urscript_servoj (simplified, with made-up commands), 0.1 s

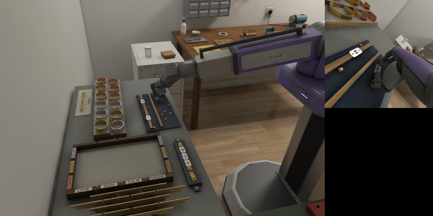R joints 9 77 124 -39 -63 76, 684 -202 4, 1 -4 -100, 32 -95 4, 8, tips 17 28 104, 18 66 105, 6 35 85, -8 31 76, -18 32 69. Torso joints 683. Base. Camera 808 822 652, -12 -82 -56, -99 15 -1
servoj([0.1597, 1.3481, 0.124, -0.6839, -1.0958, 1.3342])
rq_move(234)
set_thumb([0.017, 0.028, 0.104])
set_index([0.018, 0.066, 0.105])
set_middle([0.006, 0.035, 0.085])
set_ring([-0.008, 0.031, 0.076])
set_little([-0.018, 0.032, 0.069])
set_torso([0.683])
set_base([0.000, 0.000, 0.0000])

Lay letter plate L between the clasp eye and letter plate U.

servoj([0.1592, 1.3464, 0.124, -0.6843, -1.0957, 1.3349])
rq_move(255)
set_thumb([0.017, 0.032, 0.103])
set_index([0.019, 0.060, 0.103])
set_middle([0.007, 0.033, 0.081])
set_ring([-0.008, 0.030, 0.073])
set_little([-0.016, 0.032, 0.065])
set_base([0.000, 0.000, 0.0001])
